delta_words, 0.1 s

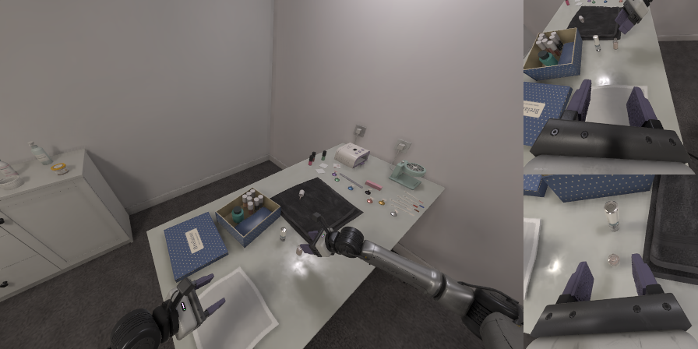R 189 655 410, -56 71 44, 62 0 79, 60. L -130 542 193, 68 41 61, 56 24 -79, 56. Base. Camera 768, 0 61 79, 100 0 0

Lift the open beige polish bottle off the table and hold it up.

R right 0 L right 1 down 13 away 3 tipaway 3 ccw 5 tipright 7
